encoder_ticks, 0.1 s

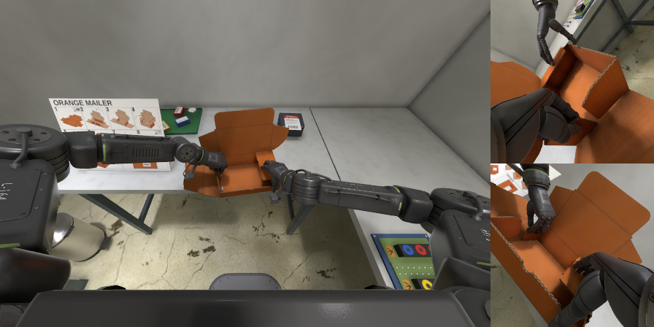R joints 55 51 -87 125 8 -55 74, 466 -89 930, 24 15 -96, 89 36 28, 81, tips 13 -11 103, 17 90 104, 3 90 106, -11 90 102, -23 88 86. L joints 89 40 -121 95 102 -20 -42, 524 105 899, 23 3 -97, -15 99 -1, 0, tips 12 -32 104, 20 -41 105, 5 -41 104, -8 -36 47, -18 -35 43. Torso joints 785. Base. Head 0 52. Camera 125 -1 1449, 62 0 -78, 0 -100 0
2676,2632,1053,3473,2143,1423,2888,81,13,-11,103,17,90,104,3,90,106,-11,90,102,-23,88,86,3060,2505,674,3130,3203,1816,1566,0,12,-32,104,20,-41,105,5,-41,104,-8,-36,47,-18,-35,43,785,0,0,2048,2047,2635

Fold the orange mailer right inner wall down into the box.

2679,2629,1053,3469,2148,1424,2886,81,13,-10,103,17,90,104,4,89,105,-11,90,102,-23,88,86,3044,2502,681,3115,3215,1813,1544,0,19,-70,79,12,-20,92,3,-24,92,-9,-36,47,-18,-35,43,785,0,0,2048,2048,2634
